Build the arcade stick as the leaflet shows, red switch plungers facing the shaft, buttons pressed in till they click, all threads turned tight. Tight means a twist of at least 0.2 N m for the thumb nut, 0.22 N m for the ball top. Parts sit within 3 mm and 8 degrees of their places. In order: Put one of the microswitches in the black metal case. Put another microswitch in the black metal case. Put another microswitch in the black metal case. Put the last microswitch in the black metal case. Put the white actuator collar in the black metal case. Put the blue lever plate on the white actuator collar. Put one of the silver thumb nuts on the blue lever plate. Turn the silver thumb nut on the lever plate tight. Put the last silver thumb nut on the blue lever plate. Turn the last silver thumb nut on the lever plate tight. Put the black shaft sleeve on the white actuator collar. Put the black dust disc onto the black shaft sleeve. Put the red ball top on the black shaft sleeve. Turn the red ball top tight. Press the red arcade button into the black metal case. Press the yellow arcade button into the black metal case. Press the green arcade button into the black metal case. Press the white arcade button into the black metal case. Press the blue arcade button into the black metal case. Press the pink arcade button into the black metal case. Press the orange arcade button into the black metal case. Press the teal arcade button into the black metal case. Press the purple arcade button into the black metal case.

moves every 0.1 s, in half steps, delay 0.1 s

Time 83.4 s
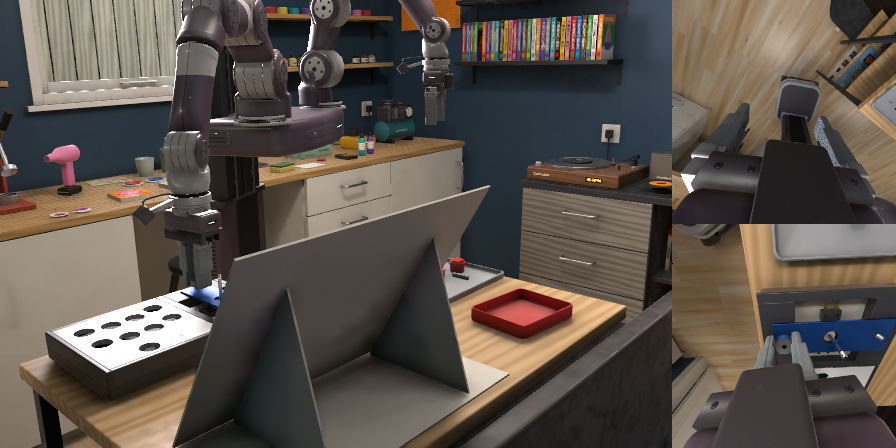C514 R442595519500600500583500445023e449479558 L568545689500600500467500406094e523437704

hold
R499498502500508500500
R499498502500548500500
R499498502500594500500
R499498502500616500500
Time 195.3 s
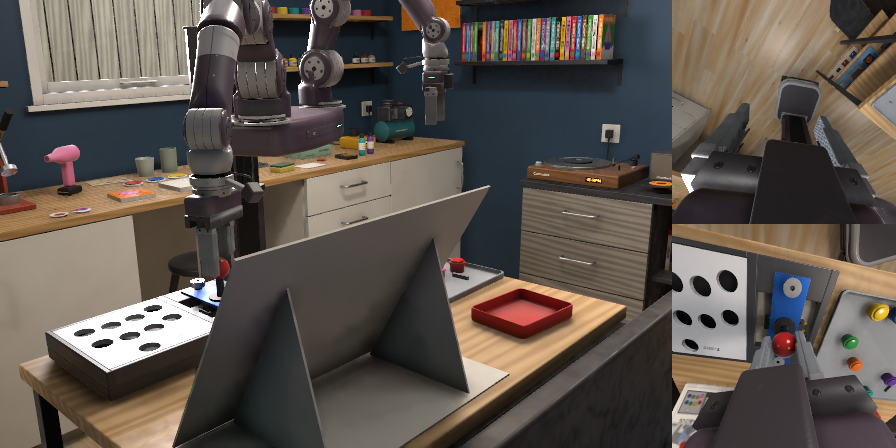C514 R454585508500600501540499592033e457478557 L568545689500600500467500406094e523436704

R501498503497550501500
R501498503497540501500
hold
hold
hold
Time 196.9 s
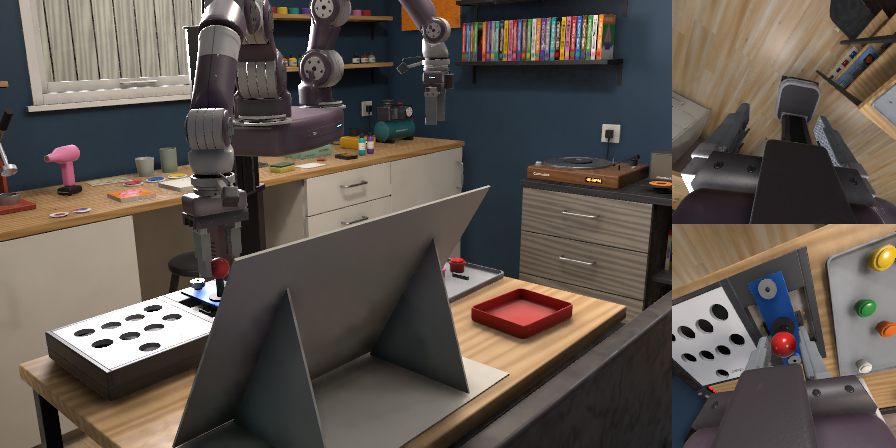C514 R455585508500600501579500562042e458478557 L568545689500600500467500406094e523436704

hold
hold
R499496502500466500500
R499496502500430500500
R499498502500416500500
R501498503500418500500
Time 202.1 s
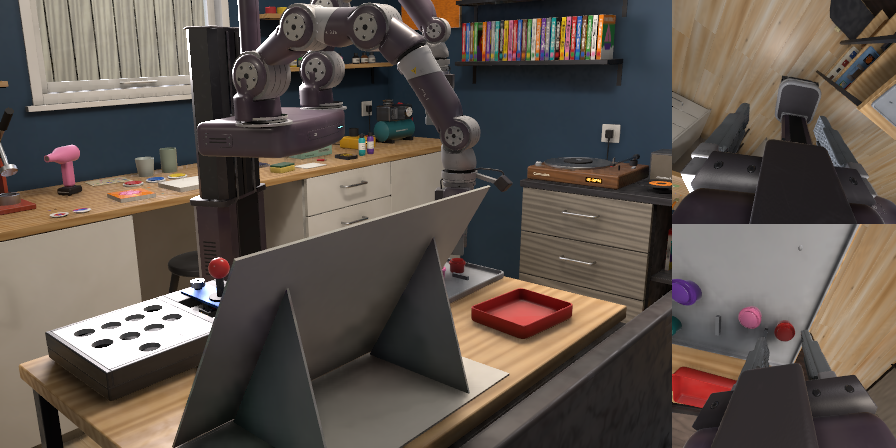C514 R563598568499600500527500596048e524486590 L568545689500600500467500406094e522437705

R499506502
hold
hold
hold
Re489510505 Le503498499
hold
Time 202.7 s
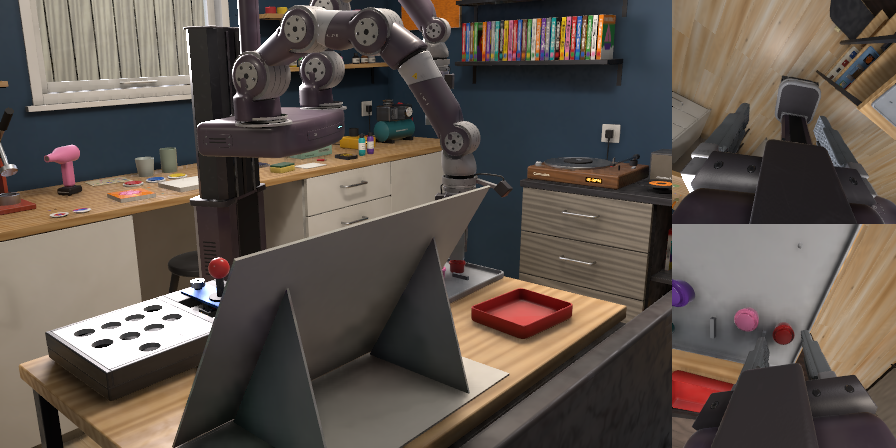C514 R563599568499600500527500596048e525488590 L568545689499600500467500406094e522437705

hold
R497510501
R496520502
R496524502
R499522502
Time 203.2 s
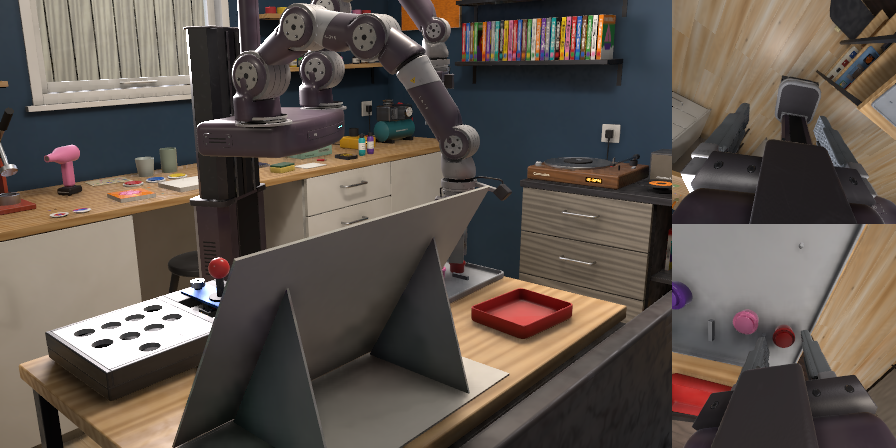C514 R563601568499600500527500596048e524491590 L568545689499600500467500406094e523437705

hold
R499502502
hold
R497498501498500499460
R497498501500500500460
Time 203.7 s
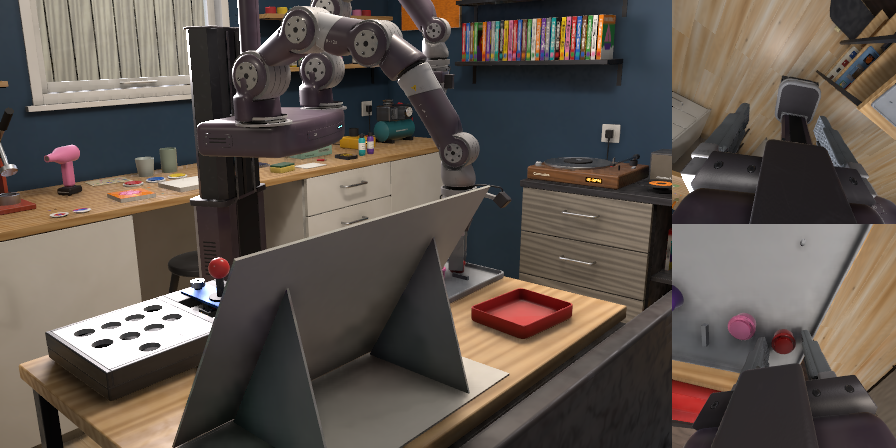C514 R563605568500600500527500596048e524493590 L568545689499600500467500406094e522437705

R499498502500500500467
hold
hold
hold
R497498501
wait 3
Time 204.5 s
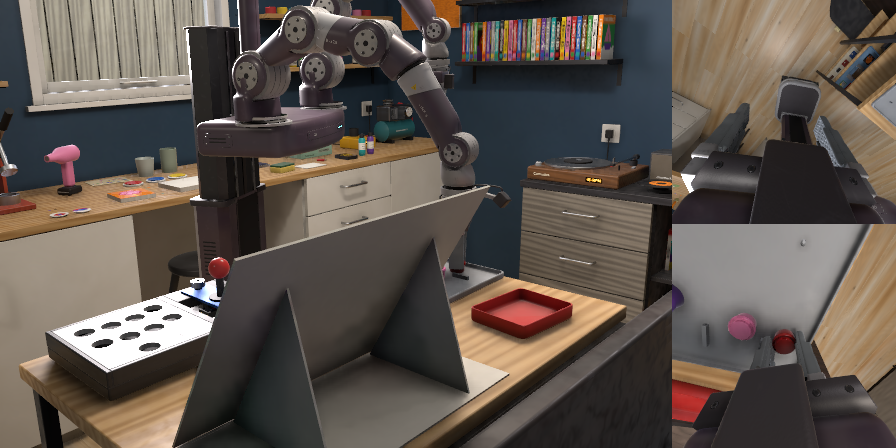C514 R563605568500600500527500596032e524493590 L568545689499600500467500406094e522437705

hold
hold
hold
R497498501
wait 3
R499476502
R499450502
R499428502
R497420501
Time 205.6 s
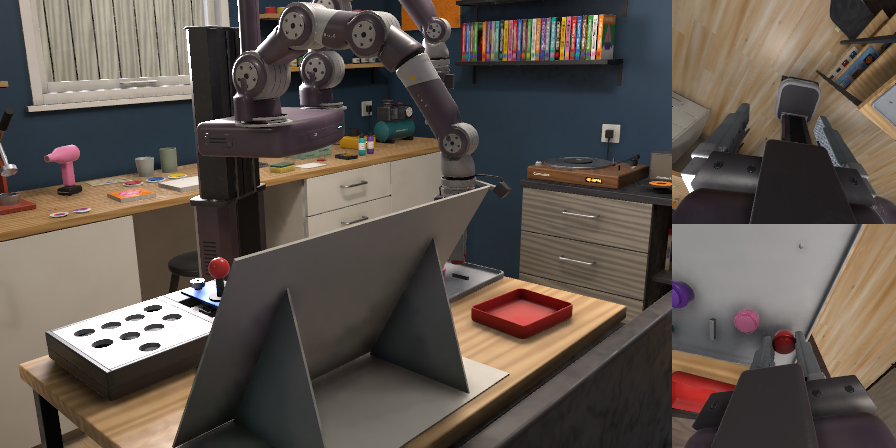C514 R563598568500600500527500596032e523489591 L568545689499600500467500406094e522437705

R497428501
R497446501
R499470502
hold
hold
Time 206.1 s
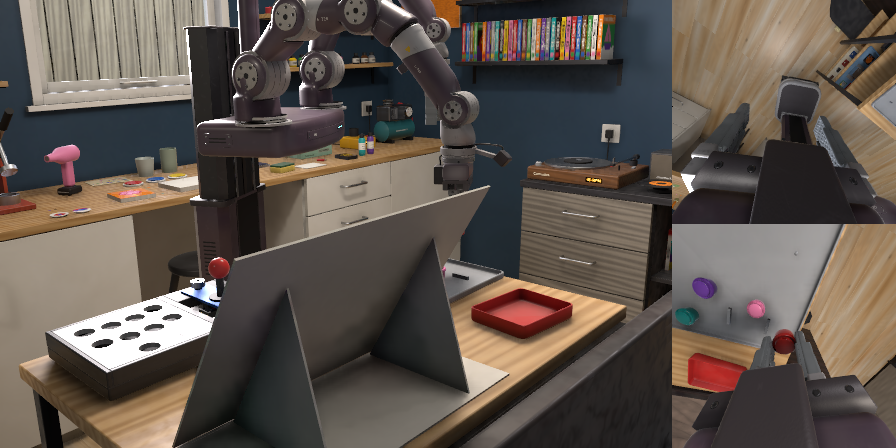C514 R562585568500600500527500596032e520478592 L568545689499600500467500406094e523437705

hold
B500499500
B496493499
B490481497
B483468494
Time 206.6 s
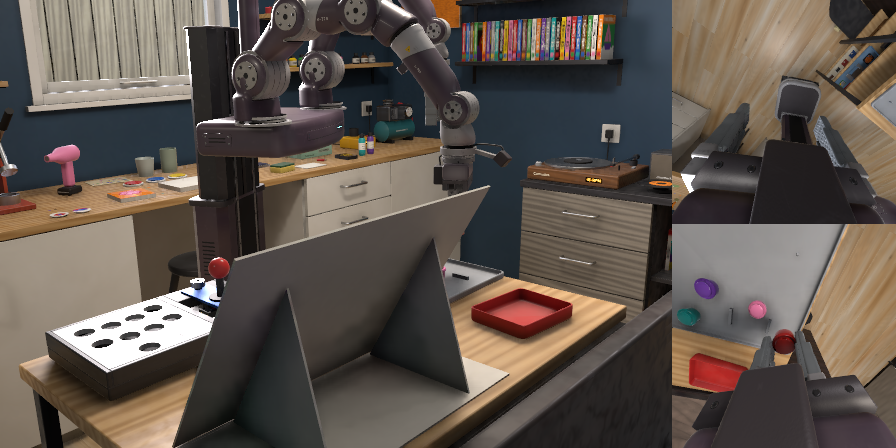C514 R561585567499600500527501596032e519478592 L567546688499600500467500406094e522437704

B477457492
B473450491
R495498497501500498500 B472448491
B473451491
B476457492
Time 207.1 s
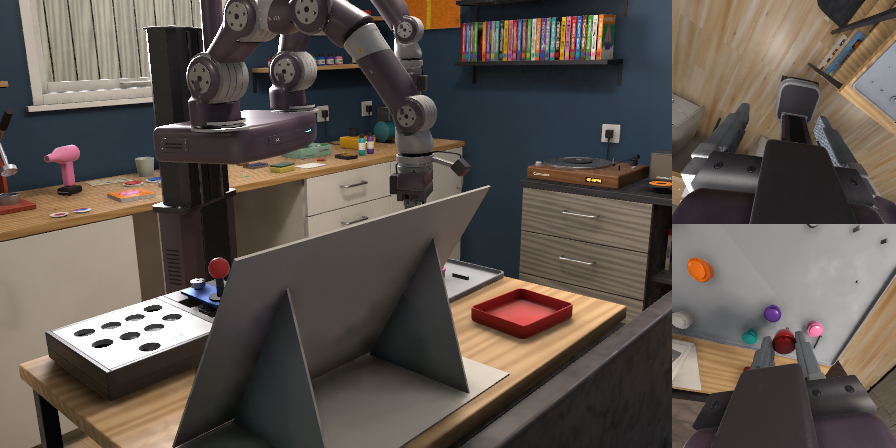C514 R537585545500600500530500595032e498478573 L546545665500600501464500407094e504437685

B482467494
B489480496
hold
hold
hold
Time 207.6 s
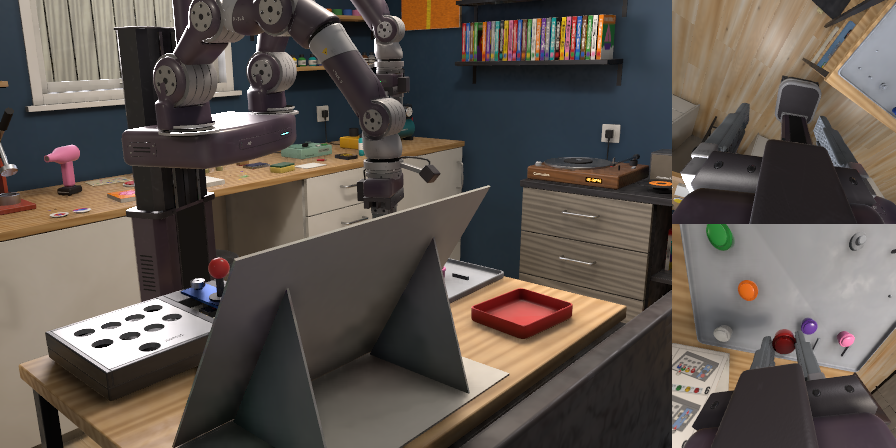C514 R525585535500600500532500595032e484478562 L536545655500600501463500407094e492437673

hold
hold
hold
hold
hold
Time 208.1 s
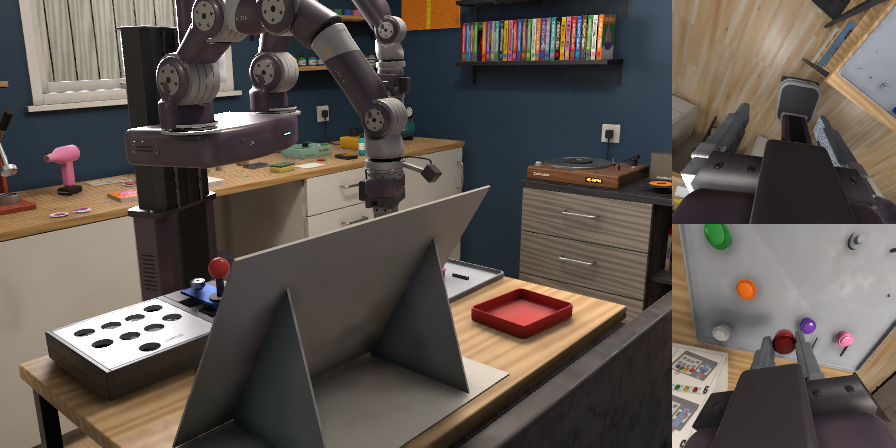C514 R525585535500600500532500595032e484478562 L536545656500600500463500407094e492437674

hold
hold
R492478498
R479458492
R452450479
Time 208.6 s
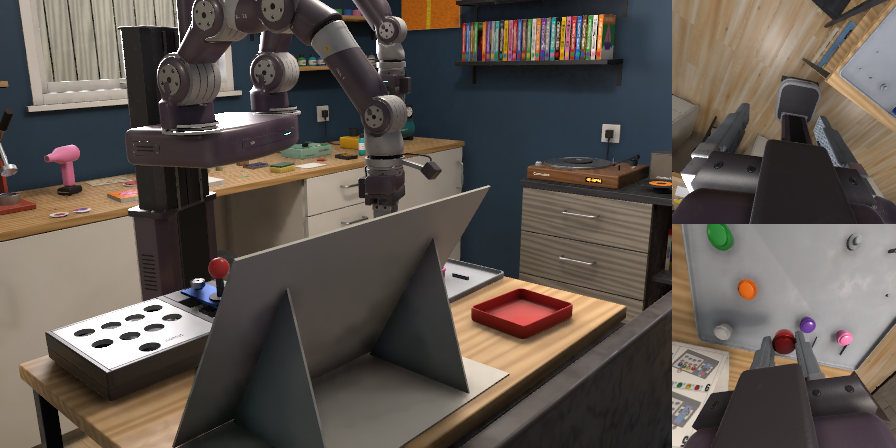C514 R524582534500600500532500595032e483477562 L536545656499600500463500407094e492437674

R425456465500498500500
R401468451
R387478444501498503500
R381484441
R380484440
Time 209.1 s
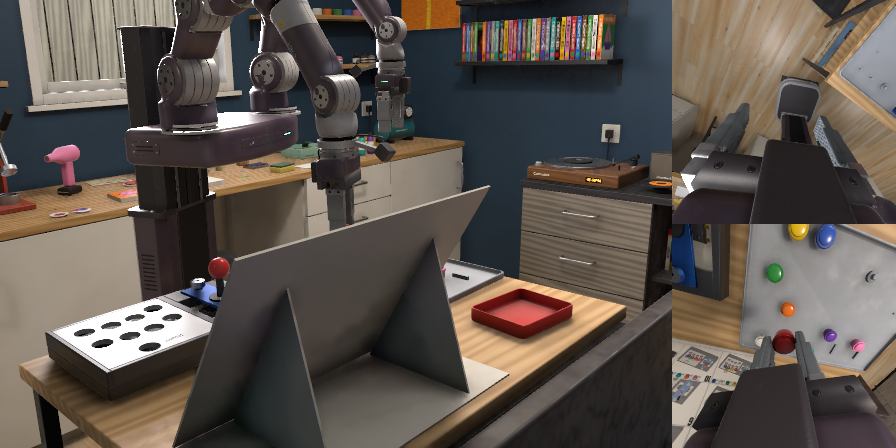C514 R502573523501600500530499595032e470466557 L536545656499600500463500407094e492437674

R379484442498498503500
R379484442
R379486442
R379490442499498502500
R379498442
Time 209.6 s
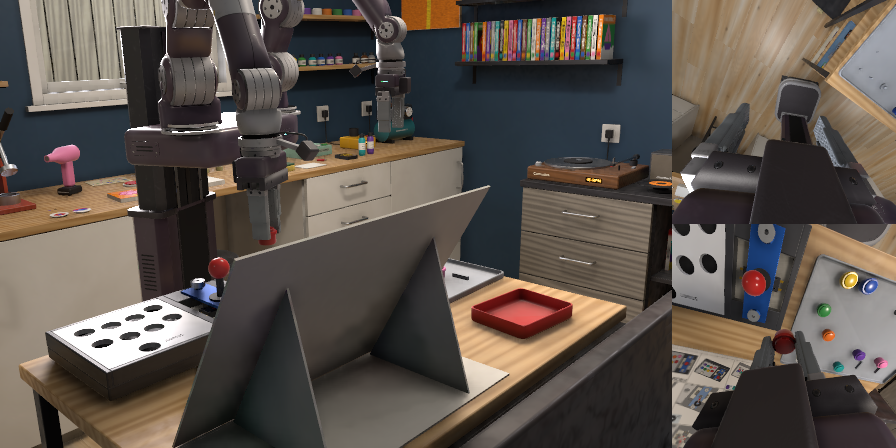C514 R472570507501600500529500596032e452461550 L536545656499600500463500407094e492437673

R380508440499498502500
R385524443
R395540449498498503500
R419558464
R446568477
